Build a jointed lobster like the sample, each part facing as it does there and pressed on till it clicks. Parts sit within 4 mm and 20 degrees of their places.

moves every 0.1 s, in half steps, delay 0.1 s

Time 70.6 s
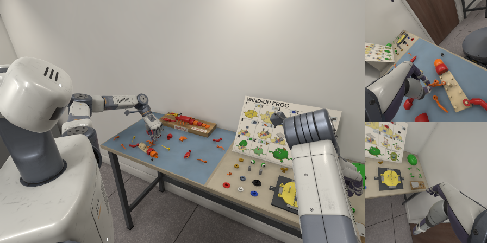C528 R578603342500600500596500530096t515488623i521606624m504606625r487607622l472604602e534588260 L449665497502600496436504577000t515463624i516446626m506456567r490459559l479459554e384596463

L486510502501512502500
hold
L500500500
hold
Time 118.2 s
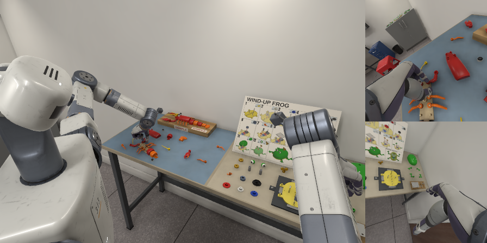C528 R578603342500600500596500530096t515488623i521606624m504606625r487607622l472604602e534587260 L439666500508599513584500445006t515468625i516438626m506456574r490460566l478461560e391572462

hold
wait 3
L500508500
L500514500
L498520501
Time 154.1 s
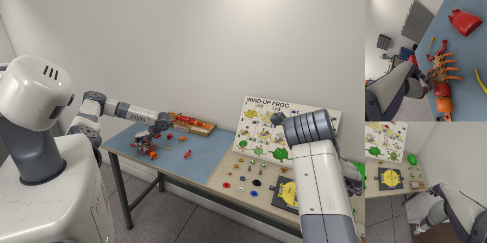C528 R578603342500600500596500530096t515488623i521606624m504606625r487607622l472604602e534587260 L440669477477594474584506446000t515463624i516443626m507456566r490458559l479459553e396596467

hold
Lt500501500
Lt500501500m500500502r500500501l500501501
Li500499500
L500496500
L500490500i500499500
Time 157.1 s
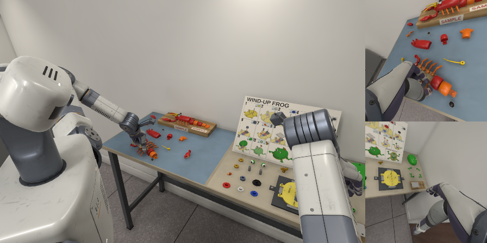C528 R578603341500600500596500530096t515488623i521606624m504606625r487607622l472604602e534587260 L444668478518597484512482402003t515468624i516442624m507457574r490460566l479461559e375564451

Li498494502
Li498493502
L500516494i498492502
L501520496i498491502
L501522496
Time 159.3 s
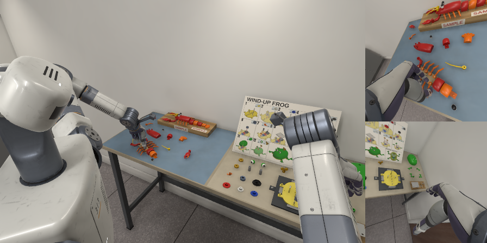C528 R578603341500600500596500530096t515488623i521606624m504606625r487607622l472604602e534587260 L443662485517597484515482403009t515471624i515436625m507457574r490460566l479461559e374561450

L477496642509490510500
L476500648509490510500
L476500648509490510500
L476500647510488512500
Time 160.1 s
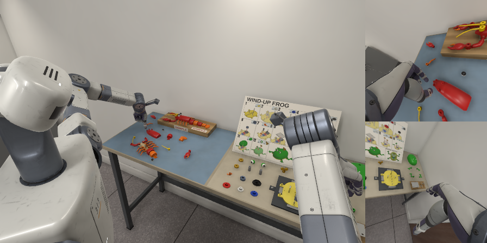C528 R578603342500600500596500530096t515488623i521606624m504606625r487607622l472604602e534587260 L434662539505600496529494405009t515471624i515436625m507457574r490460566l479461559e387580463

L485512592507492508500
L490514565506494507500
L494510537
hold
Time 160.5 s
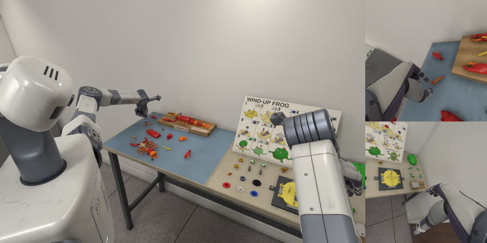C528 R578603342500600500596500530096t515488623i521606624m504606625r487607622l472604602e534587260 L432664556500600499534498406009t515471624i515436625m507457574r490460566l479461559e395593466

hold
hold
hold
L518512505
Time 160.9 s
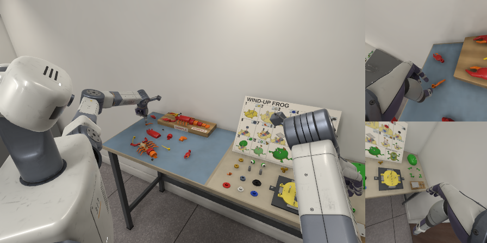C528 R578603341500600500596500530096t515488623i521606624m504606625r487607622l472604602e534587260 L431664557500600499534499406009t515471624i515436625m507457574r490460566l479461559e395593466

L534522511
L538530510502502499500
L525528507
L511522503
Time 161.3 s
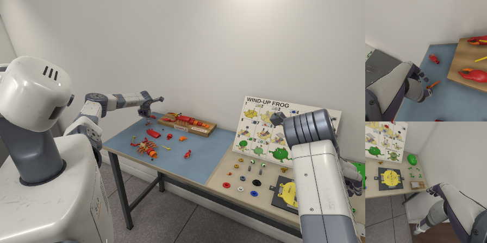C528 R578603342500600500596500530096t515488623i521606624m504606625r487607622l472604602e534587260 L437668558500600500533500406009t515471624i515436625m507457574r490460566l479461559e399599467

L502516501
L501510502
hold
hold
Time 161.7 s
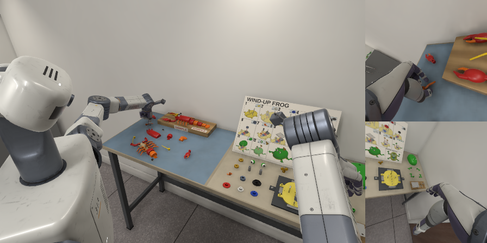C528 R578603342500600500596500530096t515488623i521606624m504606625r487607622l472604602e534587260 L437671558500600500533500406009t515471624i515436625m507457574r490460566l479461559e400601468

Lt500495500i500504500
hold
Li500505500
Lt500496500i500505500
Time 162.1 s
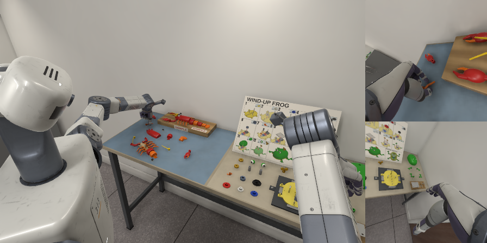C528 R578603342500600500596500530096t515488623i521606624m504606625r487607622l472604602e534587260 L437671558500600500533500406003t515466624i516440625m507457574r490460566l479461559e400601468

Li500505500
Lt500496500i501505500
Lt500496500i501505500
Lt500499500
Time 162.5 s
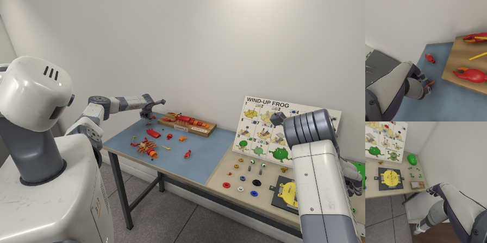C528 R578603342500600500596500530096t515488623i521606624m504606625r487607622l472604602e534587260 L437671558500600500533500406000t515464624i516444626m507457574r490460566l479461559e400601468

Lt501496499i501505498m500500499r500500499
Lt501495498i501506497m500500497r500500497l500500498
L500500500t501492498i501507498
L500494500m500500497r500500497l501500497
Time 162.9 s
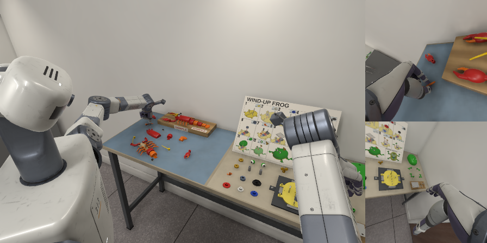C528 R578603342500600500596500530096t515488623i521606624m504606625r487607622l472604602e534587260 L437670559500600500533500406000t515463624i517446625m507457572r490460564l479461558e400601468

L500488500m500500497r500500497
L500480500m500500497l501499498
L500478500
L500484500m500499498r500499498l500499498
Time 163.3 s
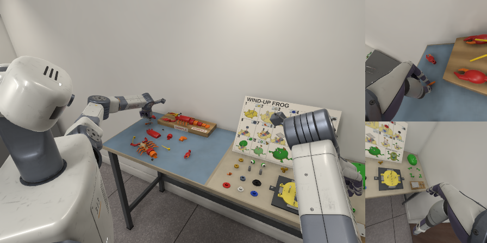C528 R578603342500600500596500530096t515488623i521606624m504606625r487607622l472604602e534587260 L437668559500600500533500406000t515463625i517446626m507457568r490460561l479460555e400600467

hold
hold
L500500500
hold
L500494492500508500500
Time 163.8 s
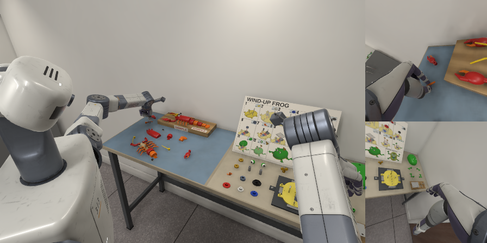C528 R578603342500600500596500530096t515488623i521606624m504606625r487607622l472604602e534587260 L437667558500600500533500406000t515463625i517446626m507456567r491459559l479460554e399599467

L499484475500526500500
L495476456500548500500
L493478433500568500500e433392471
L491484419500582500500e436396465
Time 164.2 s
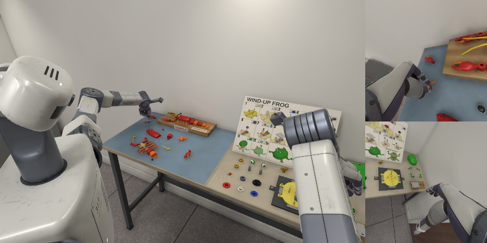C528 R578603342500600500596500530096t515488623i521606624m504606625r487607622l472604602e534587260 L437663550500600501501501400000t515463625i517446626m507456567r491459559l479460554e391586465

L491492413498588501500
L491496419498586499500
L493498425499580498500
L493498433499574498500
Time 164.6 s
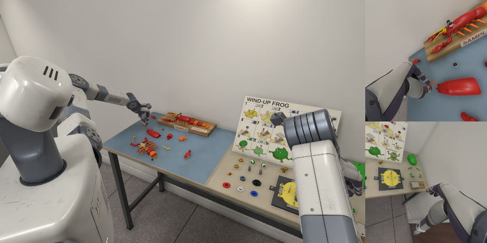C528 R578603342500600500596500530096t515488623i521606624m504606625r487607622l472604602e534587260 L435662536500600500455500411000t515463625i517446626m507456567r491459559l479460554e380573458

L493500431500574500500
L496500428499578498500
L495500424499582498500
L496500420499588498500
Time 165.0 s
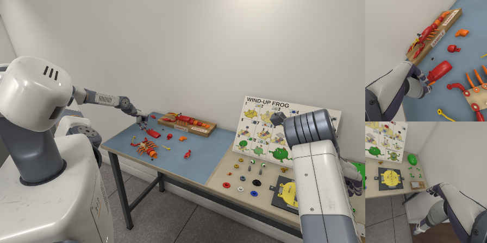C528 R578603342500600500596500530096t515488623i521606624m504606625r487607622l472604602e534587260 L433662521501600501414501449000t515463625i517446626m507456567r491459559l479460554e367580452

L494500416498592501500
L494500414498592501500
L494502414498592501500
L492504417500590500500
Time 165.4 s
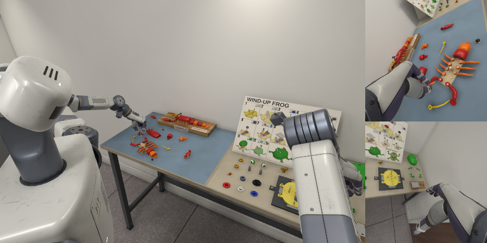C528 R578603342500600500596500530096t515488623i521606624m504606625r487607622l472604602e534587260 L432662507501600500400501498000t515463625i517446626m507456567r491459559l479460554e361589448

L492508421500586500500
L492510429498578501500
L493514442498564501500
L495518456498550501500
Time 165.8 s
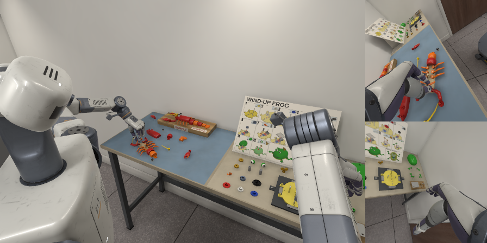C528 R578603342500600500596500530096t515488623i521606624m504606625r487607622l472604602e534587260 L431664492501600500414501550000t515463625i517446626m507456567r491459559l479460554e362591449

L498516471500532500500
hold
L499502496
hold
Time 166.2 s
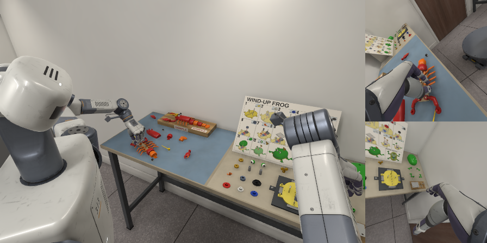C528 R578603342500600500596500530096t515488623i521606624m504606625r487607622l472604602e534587260 L430666490501600500419501559000t515463625i517446626m507456567r491459559l479460554e363592449

L500500500498500501500
hold
hold
L498502501
L496504501500502500500
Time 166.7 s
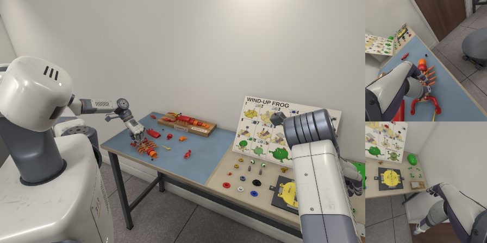C528 R578603342500600500596500530096t515488623i521606624m504606625r487607622l472604602e534587260 L430666490501600499419501559000t515463625i517446626m507456567r491459559l479460554e363592450

L496506501
hold
L500506500
L500506500
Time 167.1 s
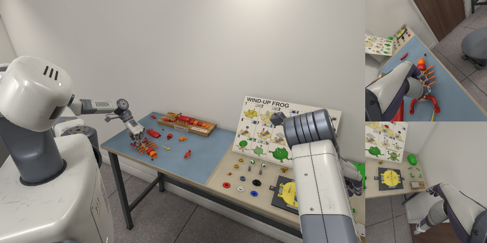C528 R578603342500600500596500530096t515488623i521606624m504606625r487607622l472604602e534587260 L430667490501600499420501560000t515463625i517446626m507456567r491459559l479460554e363592450

L500506500
L502504501
hold
L502502501
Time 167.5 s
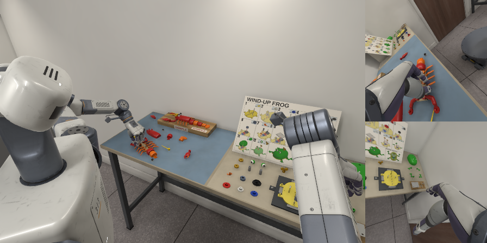C528 R578603342500600500596500530096t515488623i521606624m504606625r487607622l472604602e534587260 L430668490501600499420501560000t515463625i517446626m507456567r491459559l479460554e364592450

L500502500
hold
hold
hold
Lt501497499i500503499
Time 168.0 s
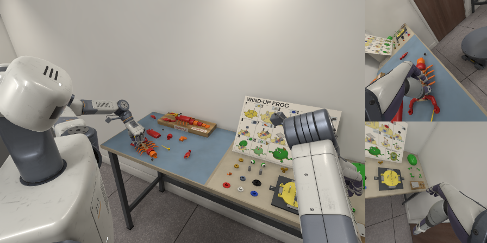C528 R578603342500600500596500530096t515488623i521606624m504606625r487607622l472604602e534587260 L430668490501600499420501560000t515463625i517446626m507456567r491459559l479460554e364592450

Lt501500500i500501500
Lt500502500i500498500
Lt500504500i500496500
Lt500504500i500496500
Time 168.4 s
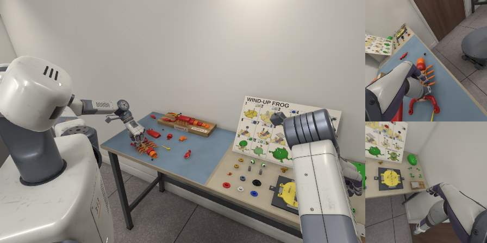C528 R578603342500600500596500530096t515488623i521606624m504606625r487607622l472604602e534587260 L430668490501600499420501560001t515466625i517446626m507456567r491459559l479460554e364592450

Li499493501
Lt500500499i499492500m500500502r500500501l500500501
Lt500499500i499494500m500501504r500500503l500501503
Li500497499m500501505l500501504
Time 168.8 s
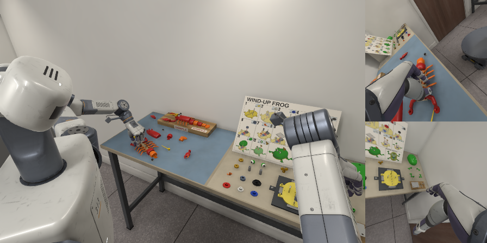C528 R578603342500600500596500530096t515488623i521606624m504606625r487607622l472604602e534587260 L430668490501600499420501560003t515467624i516441626m507456570r491459561l479460556e364592450

L500502500i500498498
Lt500499500r500500502
L498500501i500499500
L499496502i499499501
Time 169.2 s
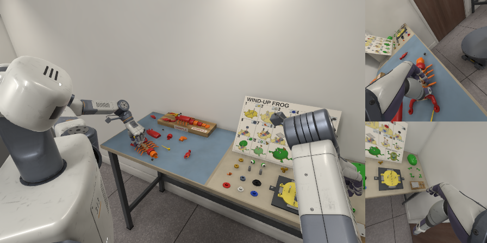C528 R578603342500600500596500530096t515488623i521606624m504606625r487607622l472604602e534587260 L430668490501600499420501560003t515466625i516440625m507457572r491459563l479461558e364592450

L499490502r500501501
L500486500t499502500i499499500m500500501r500501501l500500501
L499484498t500502500i500499500r499500502
L502486506500500506500m500500502l500500501
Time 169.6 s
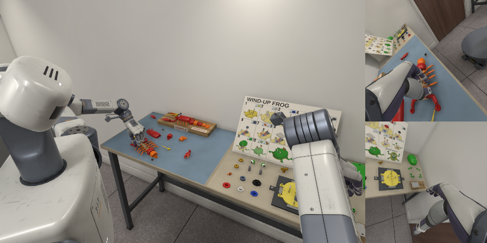C528 R578603342500600500596500530096t515488623i521606624m504606625r487607622l472604602e534587260 L430666490501600499420501560005t515468625i515438626m507457573r490460565l478461559e363592450

L506492521496500516500
L509498533493498525500
L513500538490498530500l501500501
L509502531493498525500
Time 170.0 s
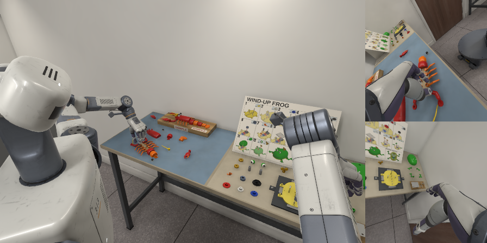C528 R578603342500600500596500530096t515488623i521606624m504606625r487607622l472604602e534587260 L431665496485599494420491559005t515468625i516438626m507457574r490459566l479461559e371591455

L507500517
hold
hold
hold
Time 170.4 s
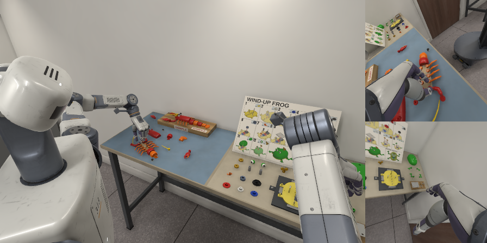C528 R578603342500600500596500530096t515488623i521606624m504606625r487607622l472604602e534587260 L431665497482598494420489559005t515468625i516438626m507457574r490459566l479461560e374591458

L500510500
L500520500499500498500
L500526500
L500522500
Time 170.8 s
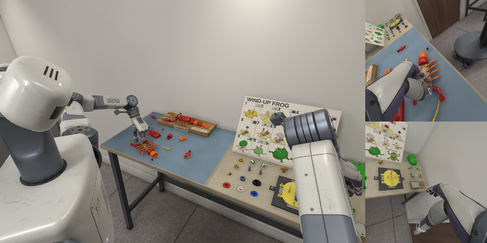C528 R578603341500600500596500530096t515488623i521606624m504606625r487607622l472604602e534587260 L432668497483598493420490559004t515468625i516440625m507457574r490459566l479461560e375592458

L500516500
hold
Li499496501
Li499495502
Li499494502
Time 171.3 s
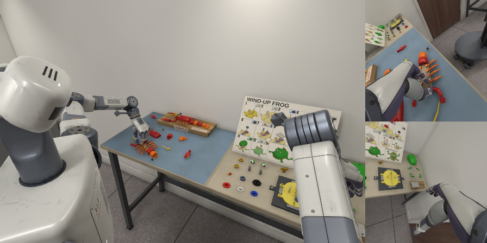C528 R578603341500600500596500530096t515488623i521606624m504606625r487607622l472604602e534587260 L432668496484598493420491559003t515468625i516442625m507457574r490459566l479461560e375592458

L495516504i499493502
L497522503i498492502
hold
L495522504i498491502
L493514504i498489503
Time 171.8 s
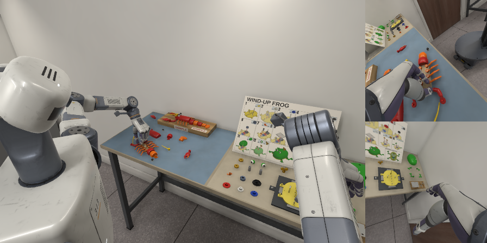C528 R578603341500600500596500530096t515488623i521606624m504606625r487607622l472604602e534587260 L432668496484598493420491559003t515468625i516443624m507457574r490459566l479461560e376592459

L493502504i498488503
L495492504i498488503
L499488502i498489502
L502488499i498492501
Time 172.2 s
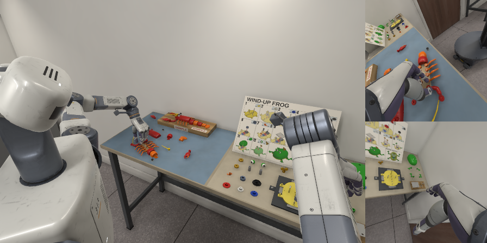C528 R578603342500600500596500530096t515488623i521606624m504606625r487607622l472604602e534587260 L431667497483598493420490559008t515468625i514433627m507457574r490459566l479461560e375592458

Li500501499
L499496498i501507499
Li501507499
Li501505499
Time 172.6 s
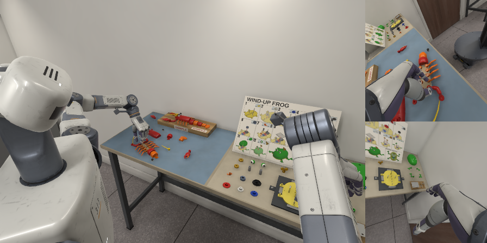C528 R578602342500600500596500530096t515488623i521606624m504606625r487607622l472604602e534587260 L432666497483598494420490559007t515468625i515436626m507457574r490459566l479461560e374591458

hold
L500494500
L502488499500498500500t500505500i500494500
L512482497500484500500t500511500i500488500
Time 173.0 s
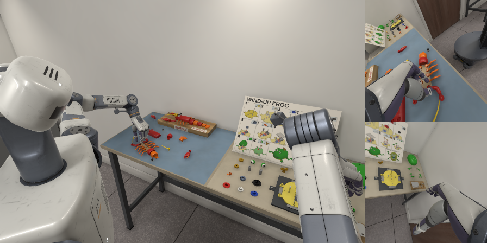C528 R578603342500600500596500530096t515488623i521606624m504606625r487607622l472604602e534587260 L432665497483598494420490559007t515469625i516438625m507457574r490459566l479461560e374591458

L526480490501464498500t500511500
L541484484501442498500i499493500
L552490479503424495500
L562496476503414495500
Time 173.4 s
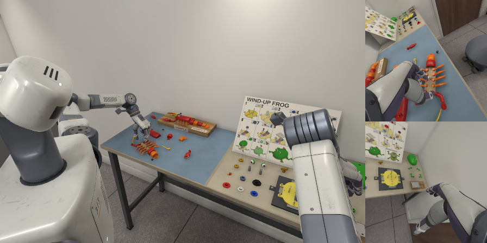C528 R578603342500600500596500530096t515488623i521606624m504606625r487607622l472604602e534587260 L440662493488599489403491522023t515480625i515427625m507457574r490459566l479461560e369589454

L564498475505410496500
L560498476505416496500
L554498478505422496500e495458489
L548500480503430497500
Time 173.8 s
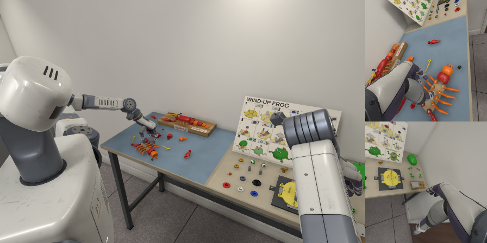C528 R578603342500600500596500530096t515488623i521606624m504606625r487607622l472604602e534587260 L451661489496599488405492470023t515480625i515426625m507457574r490459566l479461560e365582450

L544500481504438499500
L541502482502444499500e524466510
L541500482502448499500e514502511
L541502482502442499500e508538514
